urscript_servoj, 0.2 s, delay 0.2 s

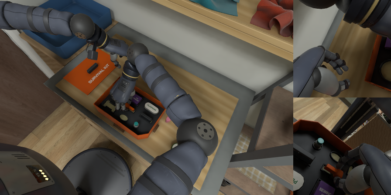R joints 80 13 -87 79 115 -103 -111, 428 -19 85, -1 0 -100, -100 -1 1, 17, tips 15 30 124, 24 62 125, 6 62 125, -10 42 57, -22 41 52. L joints 90 44 -94 105 76 -51 22, 555 95 131, 0 0 -100, -72 70 0, 16, tips 14 -31 124, 24 -62 125, 6 -62 126, -10 -40 66, -21 -39 59. Torso joints 647. Base. Camera 254 -207 642, 40 22 -89, 56 -83 4
servoj([1.3922, 0.2220, -1.5255, 1.3786, 2.0086, -1.8036, -1.9310]) # right
rq_move(210) # right
set_thumb([0.015, 0.030, 0.124]) # right
set_index([0.024, 0.062, 0.125]) # right
set_middle([0.006, 0.062, 0.125]) # right
set_ring([-0.010, 0.042, 0.057]) # right
set_little([-0.022, 0.041, 0.052]) # right
servoj([1.5770, 0.7657, -1.6447, 1.8287, 1.3294, -0.8872, 0.3761]) # left
rq_move(213) # left
set_thumb([0.014, -0.031, 0.124]) # left
set_index([0.024, -0.062, 0.125]) # left
set_middle([0.006, -0.062, 0.126]) # left
set_ring([-0.010, -0.040, 0.066]) # left
set_little([-0.021, -0.039, 0.059]) # left
set_torso([0.647])
set_base([0.000, 0.000, 0.0000])

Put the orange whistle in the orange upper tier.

servoj([1.3822, 0.2196, -1.5292, 1.3719, 1.9982, -1.7981, -1.9389]) # right
rq_move(249) # right
set_thumb([0.016, 0.038, 0.123]) # right
set_index([0.023, 0.059, 0.124]) # right
set_middle([0.006, 0.058, 0.125]) # right
set_ring([-0.010, 0.041, 0.058]) # right
set_little([-0.021, 0.040, 0.053]) # right
rq_move(212) # left
set_little([-0.021, -0.040, 0.059]) # left
set_base([0.000, 0.000, -0.0003])
